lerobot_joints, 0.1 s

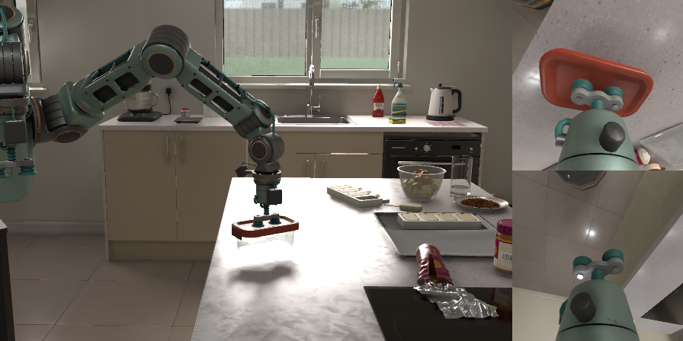R joints 133 -6 62 74 71 -50 -12, 526 22 269, 0 0 -100, 0 100 0, 40. L joints 124 22 -53 91 -38 -30 -30, 425 617 59, 1 1 -100, 5 100 1, 0. Torso joints 718. Camera 1616 -193 489, -82 54 -20, 55 84 0
{"right_j1.pos": 133.0, "right_j2.pos": -6.3, "right_j3.pos": 61.8, "right_j4.pos": 73.8, "right_j5.pos": 71.2, "right_j6.pos": -50.0, "right_j7.pos": -12.4, "right_grip.pos": 100, "left_j1.pos": 124.0, "left_j2.pos": 22.0, "left_j3.pos": -52.5, "left_j4.pos": 91.2, "left_j5.pos": -37.8, "left_j6.pos": -30.1, "left_j7.pos": -29.9, "left_grip.pos": 0, "t1.pos": 717.8}

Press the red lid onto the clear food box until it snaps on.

{"right_j1.pos": 133.0, "right_j2.pos": -7.6, "right_j3.pos": 60.8, "right_j4.pos": 71.9, "right_j5.pos": 71.4, "right_j6.pos": -51.2, "right_j7.pos": -13.3, "right_grip.pos": 100, "left_j1.pos": 121.8, "left_j2.pos": 22.8, "left_j3.pos": -51.1, "left_j4.pos": 90.4, "left_j5.pos": -37.2, "left_j6.pos": -28.6, "left_j7.pos": -29.7, "left_grip.pos": 0, "t1.pos": 716.1}
